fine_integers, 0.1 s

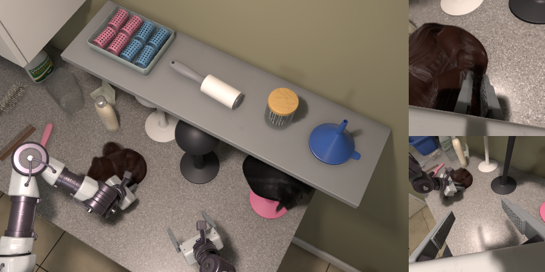R 473 -92 222, 41 67 -62, 85 -53 0, 104. L 544 195 18, 63 7 -78, -26 -92 -29, 16. Camera 242 -297 1473, 37 22 -90, 50 -87 -1
47348,-9250,22225,-21801,-12106,-10589,10400,54396,19485,1767,-27400,5162,-9485,1566

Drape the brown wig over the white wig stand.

47354,-9248,22221,-21803,-12112,-10589,10400,54434,20093,4033,-27457,5223,-9491,857
